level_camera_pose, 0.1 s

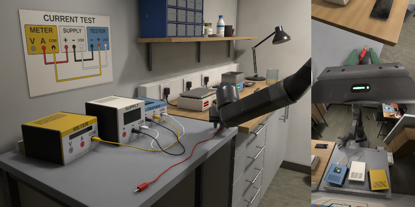R 266 352 1049, 11 68 73, 99 0 -14, 38. Camera 369, 0 24 97, 100 2 0
R567588512511568573599500486038

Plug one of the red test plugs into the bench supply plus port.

R567588512511568573599500486000
